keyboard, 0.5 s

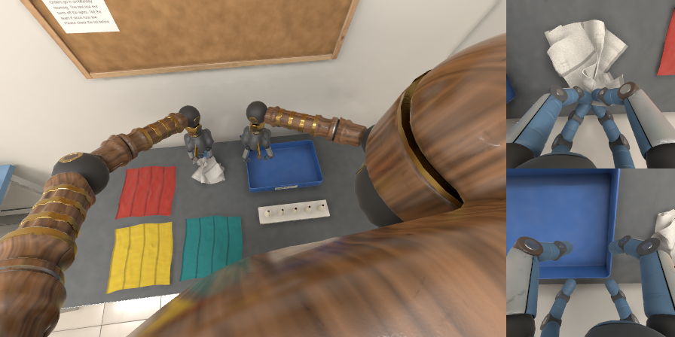R 16 919 532, 0 100 0, -77 0 64, 89, tips 0 -54 179, 54 0 179, 0 55 179, -54 0 179. L -243 954 539, 0 100 -1, -66 -1 -75, 8, tips 0 15 175, 9 0 172, 1 -12 173, -13 0 173. Base. Head -28 64. Camera 1862, 0 90 43, 100 0 0

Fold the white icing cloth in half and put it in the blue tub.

R> x1 L> a1 f36 w13 q2 x8
